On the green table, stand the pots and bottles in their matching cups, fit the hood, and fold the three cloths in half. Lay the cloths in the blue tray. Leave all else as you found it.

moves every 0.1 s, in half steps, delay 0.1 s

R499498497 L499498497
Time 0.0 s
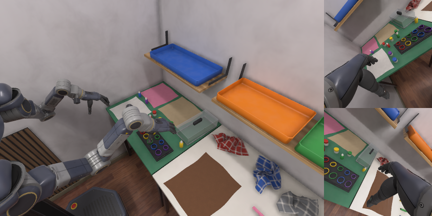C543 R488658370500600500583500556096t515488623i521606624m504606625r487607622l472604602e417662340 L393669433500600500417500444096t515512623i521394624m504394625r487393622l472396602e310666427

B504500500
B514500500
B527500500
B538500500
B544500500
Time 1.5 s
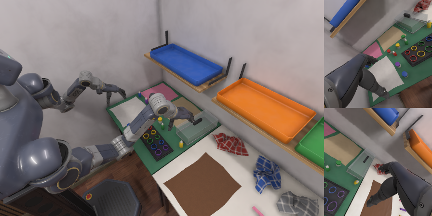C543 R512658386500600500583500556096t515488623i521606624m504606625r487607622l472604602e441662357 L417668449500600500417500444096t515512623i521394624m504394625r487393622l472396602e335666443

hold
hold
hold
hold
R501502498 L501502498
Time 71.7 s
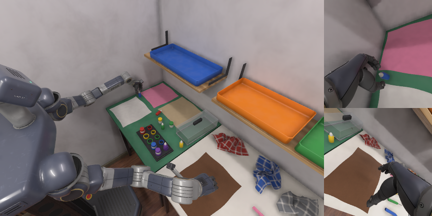C543 R528687318500600500583500556096t515488623i521606624m504606625r487607622l472604602e462685333 L439712526500600500469500405044t515483624i524424625m506424625r490460566l479461560e364670459

L498520499
L500514500
L498510499
L498506499
hold
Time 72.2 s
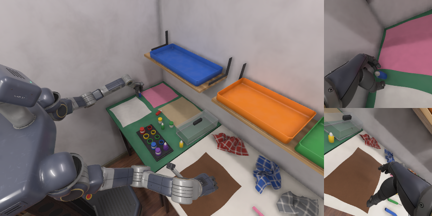C543 R528687318500600500583500556096t515488623i521606624m504606625r487607622l472604602e462685333 L439717526500600500469500405044t515483624i524424625m506424625r490460566l479461560e364672458

hold
hold
Lt500493500i500504500m500505500
hold
Lt500494500i500504500m500505500
Lt500495500i500504500m500505500
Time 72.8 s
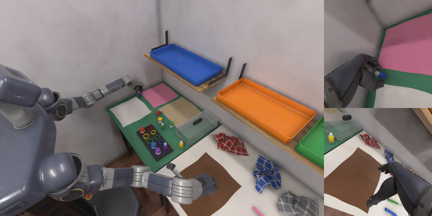C543 R528687318500600500583500556096t515488623i521606624m504606625r487607622l472604602e462685333 L439718526500600500469500405034t515477624i523428625m506428625r490460566l479461560e364672458

Lt500496500i500504500m500505500
Lt500496500i500504500m500505500
Lt500496500i500504500m500505500
Lt500496500i500504500m500505500
Lt500496500i500504500m500505500
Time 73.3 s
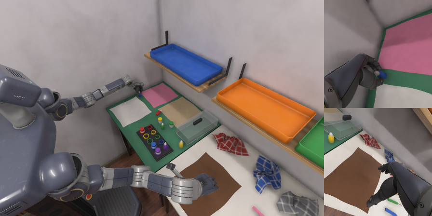C543 R528687318500600500583500556096t515488623i521606624m504606625r487607622l472604602e462685333 L439718526500600500469500405021t515471625i523434625m506436625r490460566l479461560e364672458

Lt500501500i500504500m500500499
Li500505500m500499499
Lt500494498i500501499m500503499
Lt501488497i500501499m500505499r500500498l500499498
Lt501491498i500500499m500504499r500500497l501500497
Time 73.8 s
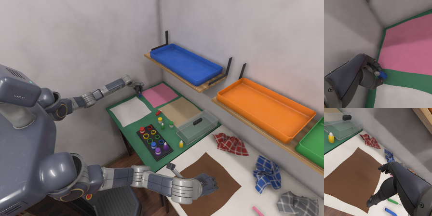C543 R528687318500600500583500556096t515488623i521606624m504606625r487607622l472604602e462685333 L439717526500600500469500405019t515471624i524437625m506437625r490460566l479461559e364672458

Li499502500l501500497
Lt500492498i499504499m500505498r500500497l501500497
Lr500500497
Lr500500497l500500498
Lr500500497l500500498
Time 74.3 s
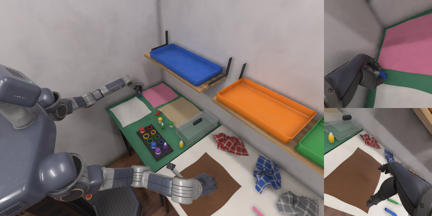C543 R528687318500600500583500556096t515488623i521606624m504606625r487607622l472604602e462685333 L439718526500600500469500405018t515469624i524437625m506437625r491460561l479461555e364672458

L499496497l500499498
L499492497r499499498
L498484499
L498476499l500499499
L498470499e500484509
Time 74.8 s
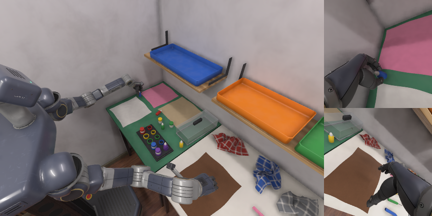C543 R528687318500600500583500556096t515488623i521606624m504606625r487607622l472604602e462685333 L439715526500600500469500405018t515470624i524437625m506437625r490459558l479460553e364672458

L499462497r500499499l500499499e499482511
L499454497e501480512
L499448497
L500444491m500505498r500498499
L502448479
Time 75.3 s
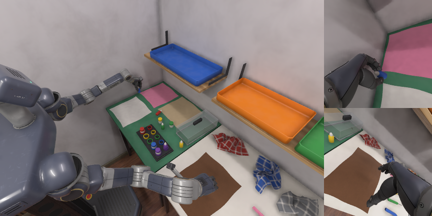C543 R528687318500600500583500556096t515488623i521606624m504606625r487607622l472604602e462685333 L439704526500600500469500405018t515470624i524437625m506437625r490458557l478458552e363668461

L505462464
L507482450
L512494441498502499500
L514498440500504500500
L514500440500508500500e498510495
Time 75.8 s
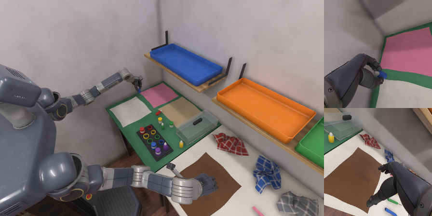C543 R528687318500600500583500556096t515488623i521606624m504606625r487607622l472604602e462685333 L441697514500600500468500405018t515470624i524437625m507437625r490457556l478458551e362669461

L517500444500512500500
L517498448499516502500
L520498447499518502500
L520498447500518500500
L519498449500518500500
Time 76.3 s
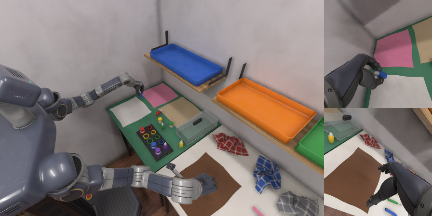C543 R528687318500600500583500556096t515488623i521606624m504606625r487607622l472604602e462685333 L446697499499600501455500410018t515470624i524437625m507437625r490457556l478458551e362672459

L516500450500518500500e504504497
L519500449500516500500e503502499
L519498449500516500500
L519498449498518499500
L518498451500518500500
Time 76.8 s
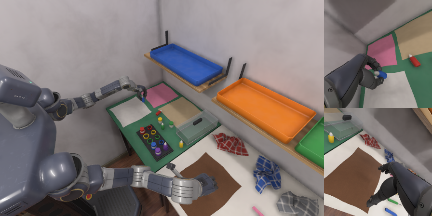C543 R528687318500600500583500556096t515488623i521606624m504606625r487607622l472604602e462685333 L452697485499600501441500419018t515470624i524437625m507437625r490457556l478458551e363674458

L519498449500518500500
L519498449500518500500
L518500451500518500500
L519498449500518500500t501492498m499506498e512498499
L519498449500516500500e513496500
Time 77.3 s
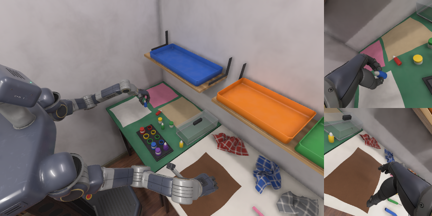C543 R528687318500600500583500556096t515488623i521606624m504606625r487607622l472604602e462685333 L458697472499600501428500430018t515470624i524437625m507437625r490457556l478458551e365675456

L518498451500516500500e514498498
L516500450500518500500e515500496
L519498449500518500500e517500497
L519498449500518500500e520500496
L519498449500518500500e520498496
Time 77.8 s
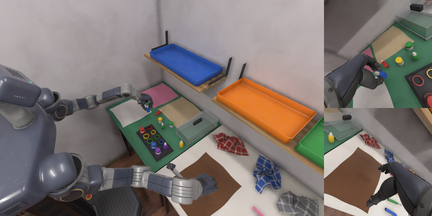C543 R528687318500600500583500556096t515488623i521606624m504606625r487607622l472604602e462685333 L463697458499600501418500443017t516470624i524437625m506438625r490457556l478458551e369675456

L518500451500516500500e520498496
L518498451500516500500e520498496
L516498450500518500500e520498496
L517498448501518498500e521498495
L519498449501518498500e523496494
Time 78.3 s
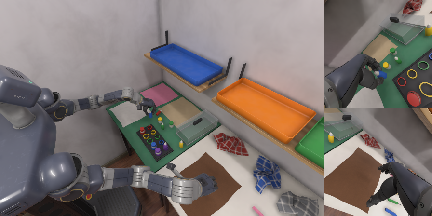C543 R528687318500600500583500556096t515488623i521606624m504606625r487607622l472604602e462685333 L468697444499600502409500458017t516470624i524437625m506438625r490457556l478458551e374675455

L518498451500518500500e525496495
L518500451500516500500e525496495
L518500451500516500500
L518498451500518500500
L518498451500518500500
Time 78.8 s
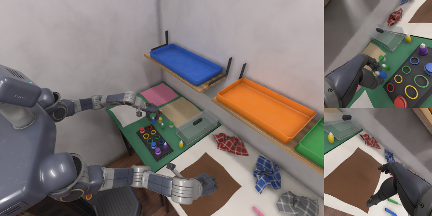C543 R528687318500600500583500556096t515488623i521606624m504606625r487607622l472604602e462685333 L474697430500600503404500474017t516470624i524437625m506438625r490457556l478458551e381673453

L518498451500518500500t499492498
L518498451500516500500
L516498450500516500500
L515498452500518500500e527490491
L516500454500516500500e524488492
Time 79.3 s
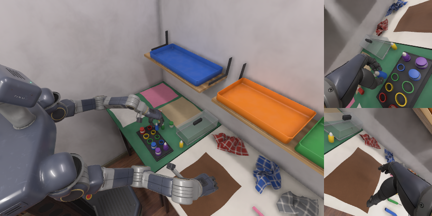C543 R528687317500600500583500556096t515488623i521606624m504606625r487607622l472604602e462685333 L480697416500600503400500490017t515470624i524437625m506438625r490457556l478458551e388672450

L515500456501514498500e525490490
L514498460499514497500
L513500464498514499500
L511506470500512500500
L507516477500508500500
